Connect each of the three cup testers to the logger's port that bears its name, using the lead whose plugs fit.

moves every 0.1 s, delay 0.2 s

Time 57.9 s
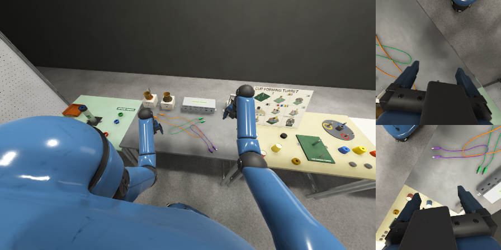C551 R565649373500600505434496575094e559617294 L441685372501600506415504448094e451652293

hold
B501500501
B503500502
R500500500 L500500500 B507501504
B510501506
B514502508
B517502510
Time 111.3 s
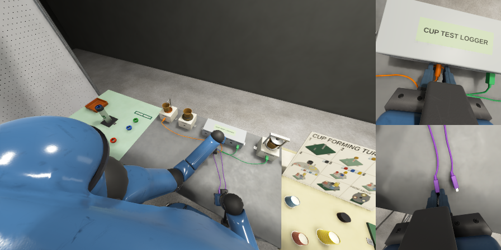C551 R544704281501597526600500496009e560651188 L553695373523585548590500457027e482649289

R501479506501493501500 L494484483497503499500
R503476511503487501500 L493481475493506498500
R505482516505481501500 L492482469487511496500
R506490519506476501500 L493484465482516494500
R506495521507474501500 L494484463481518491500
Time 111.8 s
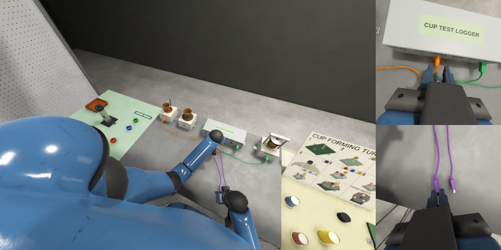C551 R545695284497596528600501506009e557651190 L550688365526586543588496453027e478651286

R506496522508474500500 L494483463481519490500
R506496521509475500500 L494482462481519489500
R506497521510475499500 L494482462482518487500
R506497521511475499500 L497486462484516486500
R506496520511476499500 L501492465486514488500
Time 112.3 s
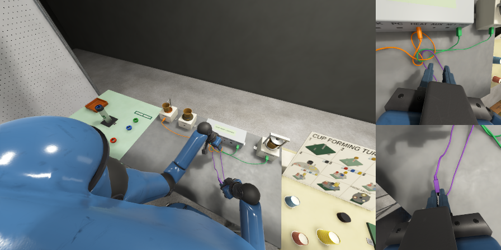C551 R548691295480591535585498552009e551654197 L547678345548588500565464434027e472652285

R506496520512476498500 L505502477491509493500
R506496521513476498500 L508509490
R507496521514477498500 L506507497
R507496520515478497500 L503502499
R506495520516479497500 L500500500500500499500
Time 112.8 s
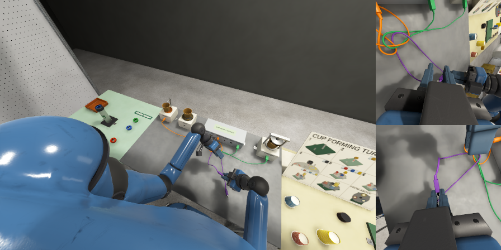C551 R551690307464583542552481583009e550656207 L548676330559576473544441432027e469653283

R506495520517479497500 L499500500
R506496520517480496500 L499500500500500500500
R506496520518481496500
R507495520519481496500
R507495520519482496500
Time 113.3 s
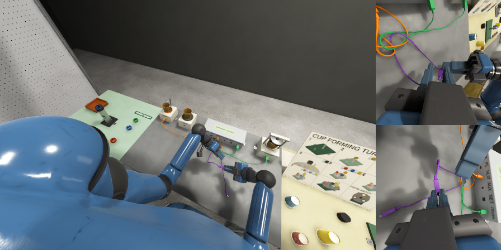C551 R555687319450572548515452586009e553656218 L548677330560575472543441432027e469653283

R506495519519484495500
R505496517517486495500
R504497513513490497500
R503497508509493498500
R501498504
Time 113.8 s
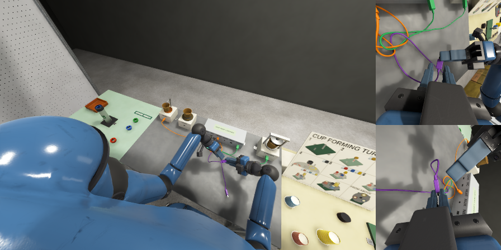C551 R559685330437557553482423562009e558656229 L548677330560575472543441432027e469653283

R500500501501499500500
hold
hold
L505505498
L510511496
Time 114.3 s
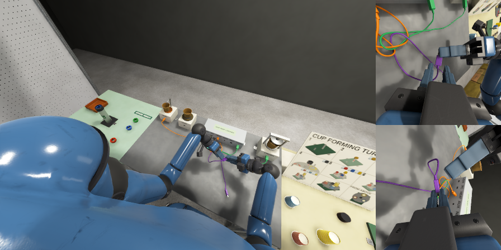C551 R559684332435555553479420556009e559656230 L548677330560575472543441432027e469653283

L512514495
L511514495
L509512495
L507509496
L504505498
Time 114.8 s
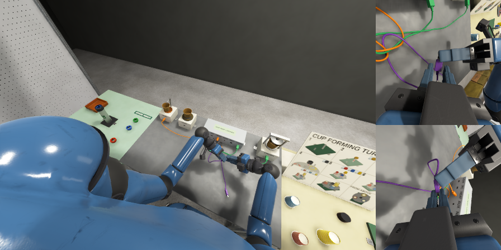C551 R559684332435555553479420556009e559656230 L553684328560575472543441432027e470653282

L501501499
hold
L500500500500501500474
L500500500
L500499500500500500500
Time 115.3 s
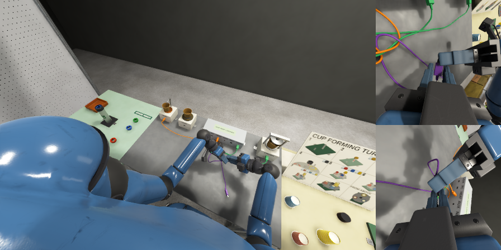C551 R559684332435555553479420556009e559656230 L555685327560575472543441432027e470653282

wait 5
R500500500500500500517
hold
hold
hold
hold
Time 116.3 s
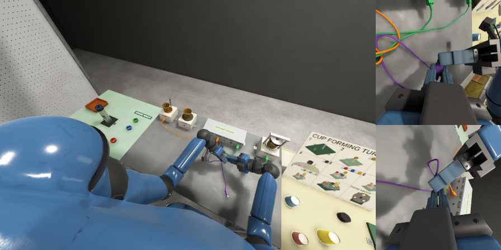C551 R559684332435555553479420556009e559656230 L555685327559575472543441432017e470653282

hold
R503497498
R508494494
R512492489497503500500
R514492482491507502500
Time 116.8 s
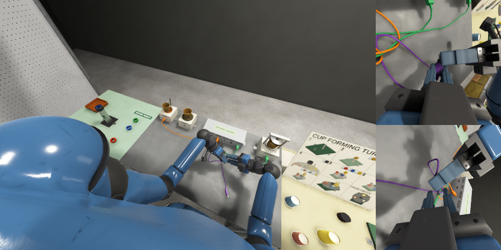C551 R561683331435555553479420556026e559656230 L555685327560575472543441432017e470653282

R509496478485511503500 L498501503501499501500
R500501478481515504500 L494502510503497503500
R495505479480518504500 L487503522506494507500
R493507479480518504500 L479506534509491511500
R493507479481519504500 L474508543511488513500
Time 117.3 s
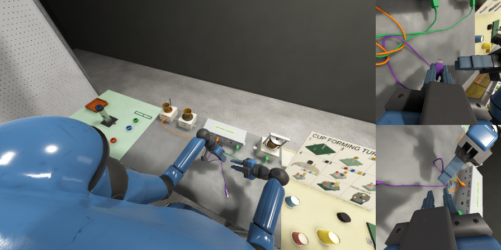C551 R564682321443565551496436577026e556656225 L553686331558578476547445431017e470653283

R494506480482520503500 L472509548513485513500
R494506480483521503500 L472510550516484513500
R495507479483522503500 L472511550517483512500
R494506478484522503500 L473512548517482511500
R494506479485522502500 L476512545517482509500
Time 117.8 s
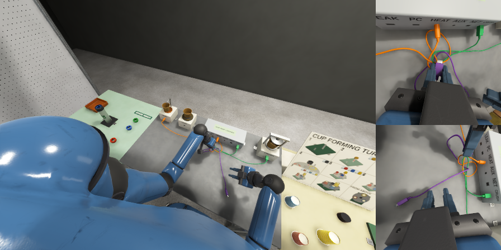C551 R561686309457578545533467588026e550656214 L539691356539592510574475438017e470653285

R494506479486523502500 L481510536515486506500
R494506479487524501500 L487507524511490504500
R494506479487525501500 L493504513507494502500
R495505479488525501500
R495505479489525500500
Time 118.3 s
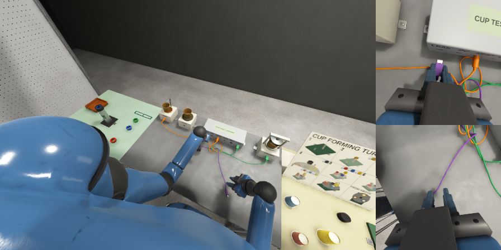C551 R557689297473589538571491570026e547655203 L528697375521589541590499456017e470653286

R494506479490525499500
R495506479492525499500
R495505480493524499500
R496503484495520499500
R497502489497515499500
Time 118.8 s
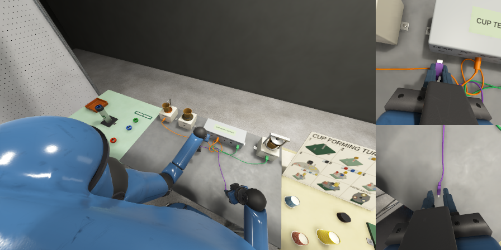C551 R555693285491595529595500530026e549652192 L528697375520588542590500457017e470653285

R498502494498509500500
R499501498499503500500
hold
L499500500
hold
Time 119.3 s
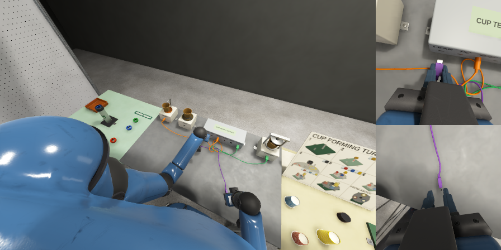C551 R553694281497597526599500511026e552651187 L528697375520588542590500457017e470653285

hold
L502501504
L504502508
L505501510
L505500509
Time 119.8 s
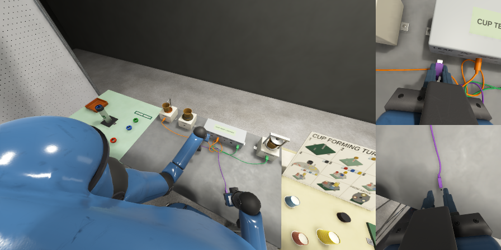C551 R553694281497597526599500511026e552651187 L528697377520588542590500457017e470652286

L504500508
L504499509
L505499510501500500500
L505499510
L505499511502500499500
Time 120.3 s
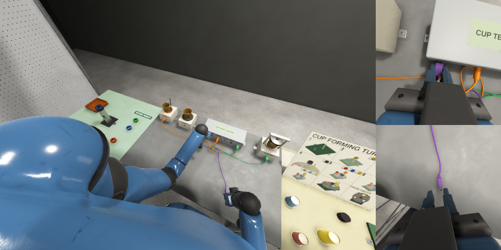C551 R554693281497597526599500511026e552651188 L531698382520588542590500457017e474650292

L506499513
hold
hold
hold
L505499512
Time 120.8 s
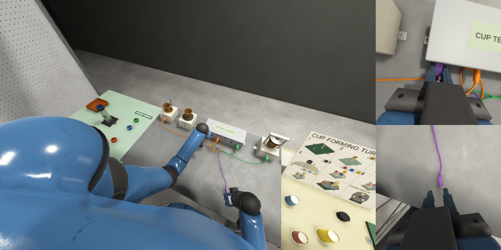C551 R554693282497596526599500511026e553651189 L532698384520588542590500457017e476650295

L503499506501500499500
L500499501500500500500
L500499500
L500499500
hold
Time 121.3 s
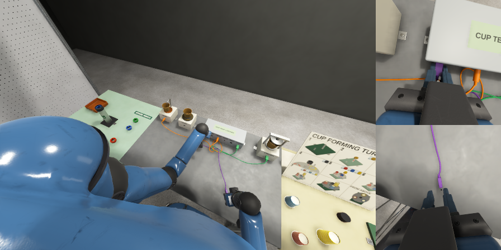C551 R553694281497597526599500511026e552651187 L531698382520589542590500457017e474650292

hold
hold
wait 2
L499498499
hold
hold
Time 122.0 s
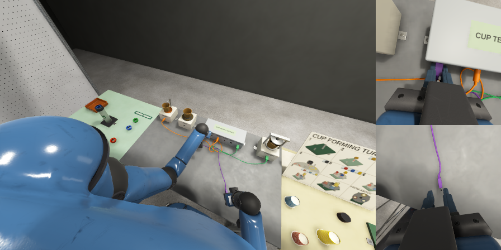C551 R553694281497597526599500511026e552651187 L531698382520589542590500457017e474650292

R502506498 L499498499501500500514
R504513497
R504516498
R502516500 L500499499
R501515501
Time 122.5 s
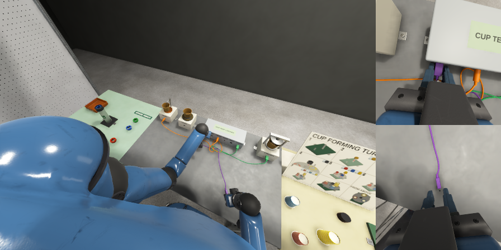C551 R555697281497597526599500511026e551650186 L531697382520588542590500457030e474650291

R501512502
R500507502
hold
hold
R500499500500500500474
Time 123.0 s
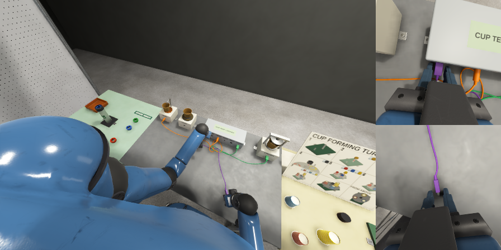C551 R555704281497597526599500511026e551650186 L531697382520588542590500457031e474650291

hold
hold
hold
hold
hold
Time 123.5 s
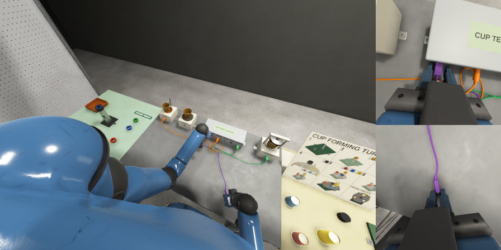C551 R555704282497597526599500511009e551650187 L531697382520588542590500457031e474650291

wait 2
R500493500 L498494496
R500485501 L496488492499500500500
R500478506501495500500 L498483485496503499500
R501475513503488500500 L501481480493507497494
R502481522505482500500 L507483478489513495500
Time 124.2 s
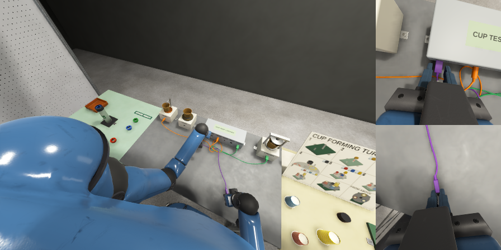C551 R555700282497597526599500511009e551650187 L530695380520588542590500457031e473651290

R503490528507478499500 L512486477485517493500
R503495530509476498500 L514487477484519491500
R503496530509476498500 L515487476484520490500
R503496530510476497500 L515486475485519488500
R503495530511476497500 L515485475485519486500
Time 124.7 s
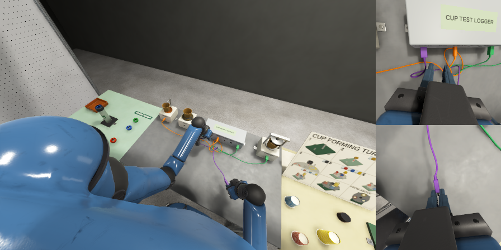C551 R556692294488593534589496545009e549654197 L534686368537592515575479438025e472650293

R503495529511476497500 L515484475486518485500
R503496529512477496500 L514484475487517484500
R503496530513478495500 L517489475489516484500
R503495529513478494500 L519494477491513486500
R503495529513478494500 L516502483494507492500
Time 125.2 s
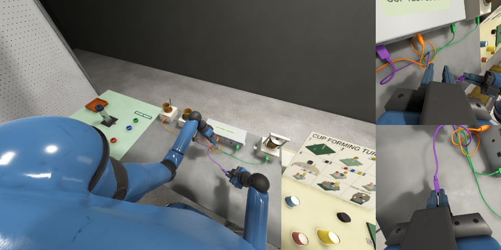C551 R558690311475586544560478577009e551656210 L543678354558577475540445427025e473648299

R503495529514479494500 L511507490498502497500
R503495529515480494500 L506505496
R503495529515480493500 L501502499500500500500
R503495529516480492500
R503495529516481492500
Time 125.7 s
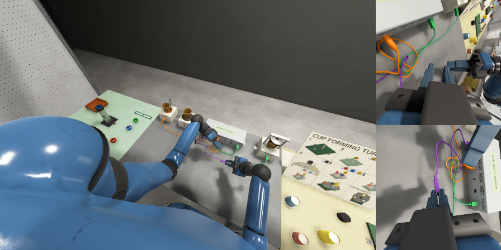C551 R560687329463576554517449584009e555656225 L550678346564566461523435428025e474647300

R503495527515483493500
R503495524514485493500
R502496517511489494500
R501498511508493496500 L500499500
R501499505
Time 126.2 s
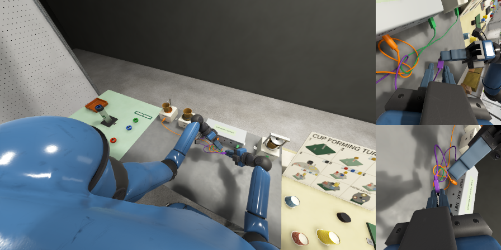C551 R561685344454566560483427566009e559655235 L550678346564566460523434428025e474647299

hold
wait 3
L500500500
L501500500
hold
L500500500
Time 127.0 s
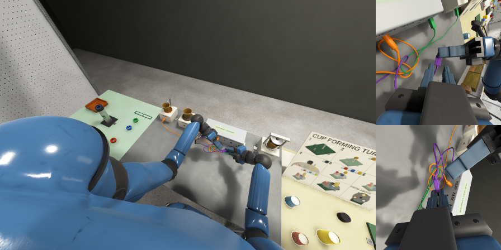C551 R562684346453564561478425562009e560655236 L550678346564566460523434428025e474647299

hold
hold
L504505497
L509510494500501500500
L511513492
R500499500 L512512493500501499500
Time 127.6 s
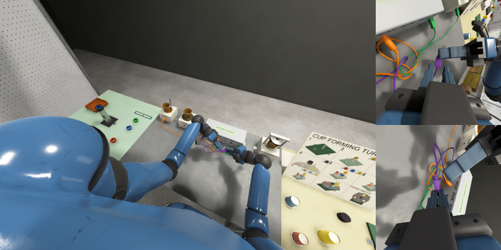C551 R562684346453564561478425562009e560655236 L551680345564566460523434428025e475647299

L510511493
L508508495
L504505497
hold
hold
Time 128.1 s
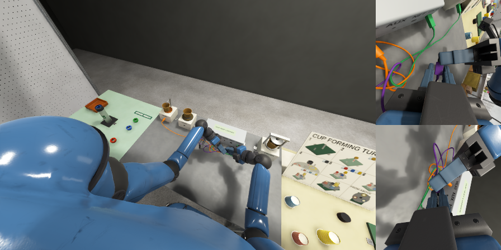C551 R562684346453564561478425562009e560655236 L557686342564565459521434428025e477647298

L500499500500500500475
R500500500
hold
hold
hold
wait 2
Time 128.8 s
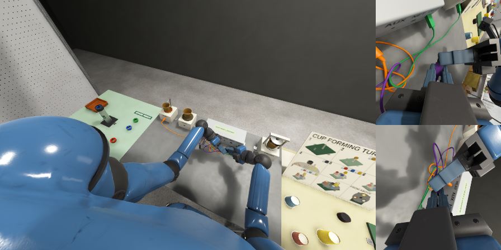C551 R562684346453564561478425562009e560655236 L557686342564565459521434428017e477647298

hold
R500500500500499500517
hold
R500499499500500500500
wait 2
R500500500
R502498499
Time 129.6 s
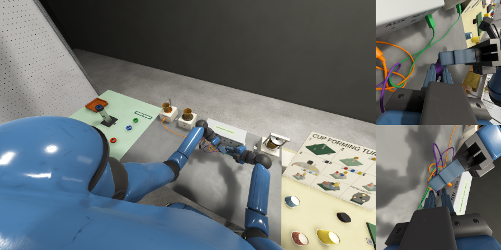C551 R562684346453564561478425562025e560655236 L557686342564565459521434428017e477647298

R505495495
R508490493499501497500
R510485492497502493500
R506487496496503488500 L497500501501499502500
R497493504494504484500 L491501505502497504500
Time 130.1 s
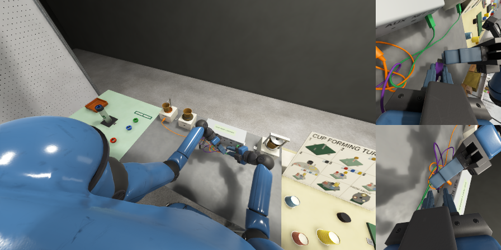C551 R564681344456566561476426563026e560655235 L557686342564565459521434428017e477647298

R494497507494504485500 L481503512505494508500
R495498506496503490500 L469505519508490513500
R497499504498501494500 L462506524510487516500
L458506526511485517500
L456506527512484517500
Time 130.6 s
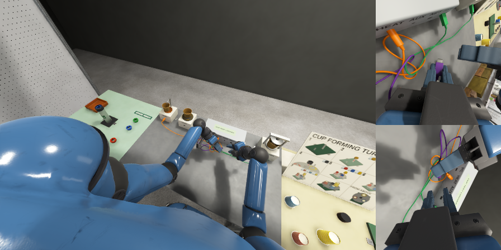C551 R564678345477579556465439571026e558654238 L546688349557578474540446426017e473649294

L455506528513483516500
L454505530514483514500
L454505531515483513500
L454505532515484511500
L455505533514485508500
